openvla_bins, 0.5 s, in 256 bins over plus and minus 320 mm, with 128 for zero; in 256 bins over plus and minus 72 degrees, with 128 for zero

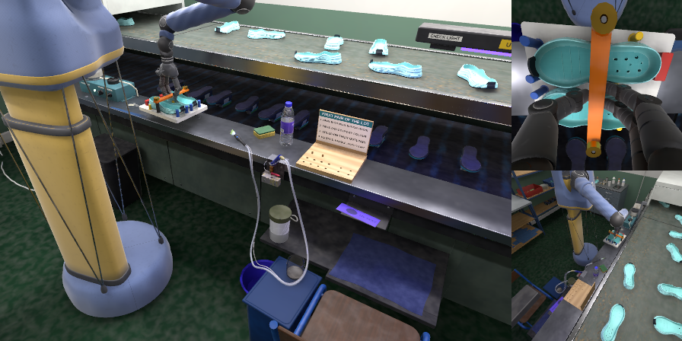R -452 -406 1847, -1 83 56, -81 -33 48, 19, tips 0 -22 176, 15 20 178, -15 20 178. Base. Camera 1562, 1 -83 -55

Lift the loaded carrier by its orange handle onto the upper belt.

115 93 115 128 127 127 6 128 128 128 128 128 128 128 128 128 128 128 128
